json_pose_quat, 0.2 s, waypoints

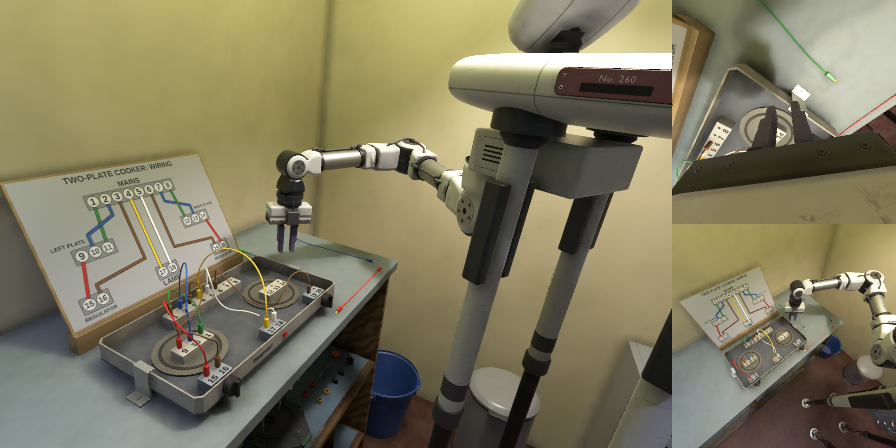R 620 281 107, -2 4 -100, -18 -98 -4, 20. Base. Camera -227 710 539, 77 -53 -35, -54 -84 9
{"arm": {"position": [0.620, 0.281, 0.107], "rotation": [0.019, -0.996, 0.088, 0.010], "gripper": 0.020}, "base": [0.000, 0.000, 0.000]}

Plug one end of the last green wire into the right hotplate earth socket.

{"arm": {"position": [0.667, 0.286, 0.106], "rotation": [0.005, -0.999, -0.051, -0.007], "gripper": 0.021}}
